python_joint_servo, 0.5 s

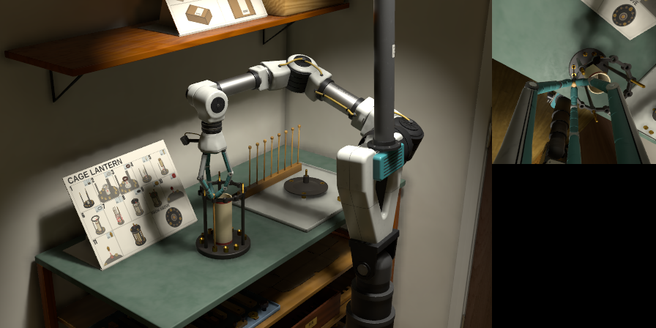R joints 116 4 -101 81 -67 86 -16, 473 148 215, 0 -1 -100, 0 -100 1, 6, tips 0 -10 199, 9 5 199, -7 5 199. Torso joints 298. Base. Camera -777 1592 1108, 57 -73 -38, -79 -61 0
arm.servo_j([2.032, 0.074, -1.756, 1.412, -1.175, 1.499, -0.285])
arm.gripper.move(0.006)
arm.move_thumb(0.000, -0.010, 0.199)
arm.move_index(0.009, 0.005, 0.199)
arm.move_middle(-0.007, 0.005, 0.199)
torso.move(0.298)
base.move(0.000, 0.000, 0.000)

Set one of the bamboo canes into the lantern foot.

arm.servo_j([2.034, 0.074, -1.755, 1.410, -1.174, 1.500, -0.287])
arm.gripper.move(0.010)
arm.move_thumb(0.000, -0.012, 0.199)
arm.move_index(0.010, 0.006, 0.200)
arm.move_middle(-0.009, 0.006, 0.199)
